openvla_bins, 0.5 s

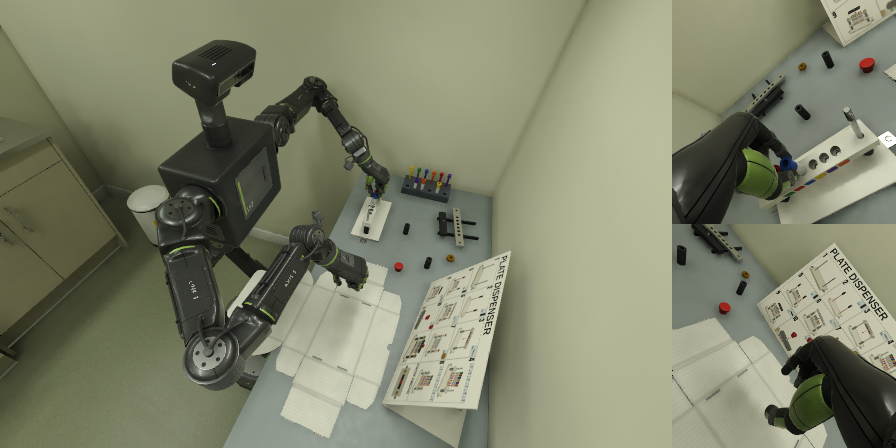R 39 158 855, -1 70 72, 100 0 2, 28, tips 15 17 124, 15 76 125, 6 43 74, -10 40 66, -21 39 59. L 152 -110 1188, 1 70 71, -94 -24 25, 3, tips 15 -33 124, 16 -57 126, 7 -45 63, -10 -42 56, -22 -42 51. Base. Camera 897, 1 -70 -72

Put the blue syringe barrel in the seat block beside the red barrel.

128 128 128 128 128 128 73 128 128 128 128 128 128 128 128 128 128 128 128 128 128 128 128 129 130 128 128 128 0 128 134 130 127 123 130 128 128 128 128 128 128 128 128 128 128 128 128
